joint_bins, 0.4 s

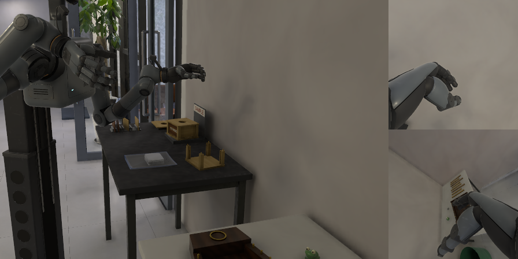R joints -29 55 68 141 -109 77 -59, 411 -372 1350, 86 44 -27, 31 -86 -40, 96, tips 17 -13 122, 29 106 123, 6 107 125, -18 107 121. L joints 0 14 -23 132 -35 -44 112, 566 138 1272, 81 -57 -14, -59 -76 -27, 22, tips 17 -27 124, 25 -66 124, 6 -66 124, -14 -67 121. Torso joints 784. Base. Camera 818 -1359 1460, -17 95 -26, 98 18 2

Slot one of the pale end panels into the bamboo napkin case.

128 129 127 128 128 128 128 255 128 128 128 128 128 128 128 128 128 128 128 128 119 131 146 127 156 123 110 58 128 128 128 128 128 128 128 128 128 128 128 128 128 128 128 128
